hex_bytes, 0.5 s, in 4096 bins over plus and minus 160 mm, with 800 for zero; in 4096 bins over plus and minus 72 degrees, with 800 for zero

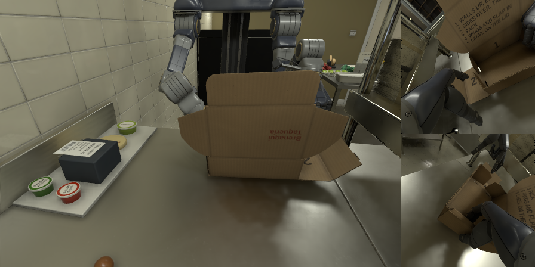R 50 354 551, 0 100 0, 100 0 -10, 27, tips 16 22 126, 24 65 125, 6 64 125, -10 44 58, -21 42 51. L 318 277 585, 0 100 0, 8 0 100, 96, tips 15 12 123, 24 -104 125, 6 -106 125, -10 -40 66, -21 -39 60. Base. Camera 404, 0 46 89, 100 0 0

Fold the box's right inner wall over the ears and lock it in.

83F78A80880C7F6800DF27E48008008008008008008008008008008008008008008717A979E7FD8008D50597FD7A08097FB878809801867801800800800800800800800800800
